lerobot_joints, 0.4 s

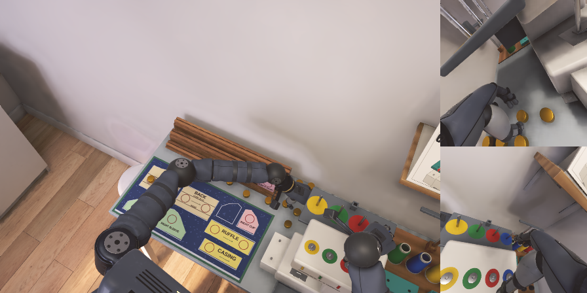R joints 92 34 -62 95 -118 99 -128, 599 -146 1108, 0 0 -100, 100 0 0, 96, tips 15 -12 123, 21 106 124, 4 106 125, -13 107 122, -28 104 102. L joints 72 29 -83 66 89 -45 -20, 670 102 805, 2 -2 -100, -62 78 -3, 36, tips 15 -21 124, 24 -72 125, 6 -72 125, -10 -40 66, -21 -39 59. Torso joints 632. Camera 115 -189 2085, 32 45 -83, 80 -60 -2
{"right_j1.pos": 91.8, "right_j2.pos": 33.6, "right_j3.pos": -61.7, "right_j4.pos": 95.0, "right_j5.pos": -118.3, "right_j6.pos": 98.5, "right_j7.pos": -128.1, "right_grip.pos": 100, "right_thumb_x.pos": 15.0, "right_thumb_y.pos": -12.0, "right_thumb_z.pos": 123.1, "right_index_x.pos": 21.1, "right_index_y.pos": 105.6, "right_index_z.pos": 124.2, "right_middle_x.pos": 4.0, "right_middle_y.pos": 106.3, "right_middle_z.pos": 125.3, "right_ring_x.pos": -12.5, "right_ring_y.pos": 106.7, "right_ring_z.pos": 121.6, "right_little_x.pos": -28.1, "right_little_y.pos": 104.3, "right_little_z.pos": 102.2, "left_j1.pos": 72.3, "left_j2.pos": 28.7, "left_j3.pos": -83.1, "left_j4.pos": 65.7, "left_j5.pos": 89.2, "left_j6.pos": -44.8, "left_j7.pos": -20.4, "left_grip.pos": 37, "left_thumb_x.pos": 14.7, "left_thumb_y.pos": -21.4, "left_thumb_z.pos": 123.9, "left_index_x.pos": 23.7, "left_index_y.pos": -72.3, "left_index_z.pos": 125.4, "left_middle_x.pos": 6.3, "left_middle_y.pos": -72.4, "left_middle_z.pos": 125.2, "left_ring_x.pos": -9.6, "left_ring_y.pos": -39.7, "left_ring_z.pos": 66.3, "left_little_x.pos": -21.3, "left_little_y.pos": -39.1, "left_little_z.pos": 59.2, "t1.pos": 632.3}

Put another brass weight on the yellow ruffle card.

{"right_j1.pos": 91.8, "right_j2.pos": 33.7, "right_j3.pos": -61.7, "right_j4.pos": 95.1, "right_j5.pos": -118.2, "right_j6.pos": 98.5, "right_j7.pos": -128.0, "right_grip.pos": 100, "right_thumb_x.pos": 14.9, "right_thumb_y.pos": -12.0, "right_thumb_z.pos": 123.1, "right_index_x.pos": 21.1, "right_index_y.pos": 105.6, "right_index_z.pos": 124.3, "right_middle_x.pos": 3.9, "right_middle_y.pos": 106.3, "right_middle_z.pos": 125.3, "right_ring_x.pos": -12.6, "right_ring_y.pos": 106.7, "right_ring_z.pos": 121.6, "right_little_x.pos": -28.2, "right_little_y.pos": 104.3, "right_little_z.pos": 102.2, "left_j1.pos": 69.7, "left_j2.pos": 27.6, "left_j3.pos": -82.7, "left_j4.pos": 63.1, "left_j5.pos": 89.1, "left_j6.pos": -42.9, "left_j7.pos": -23.0, "left_grip.pos": 27, "left_thumb_x.pos": 14.7, "left_thumb_y.pos": -25.4, "left_thumb_z.pos": 123.9, "left_index_x.pos": 23.7, "left_index_y.pos": -67.3, "left_index_z.pos": 125.4, "left_middle_x.pos": 6.3, "left_middle_y.pos": -67.4, "left_middle_z.pos": 125.2, "left_ring_x.pos": -9.6, "left_ring_y.pos": -39.7, "left_ring_z.pos": 66.4, "left_little_x.pos": -21.6, "left_little_y.pos": -39.5, "left_little_z.pos": 59.4, "t1.pos": 632.3}
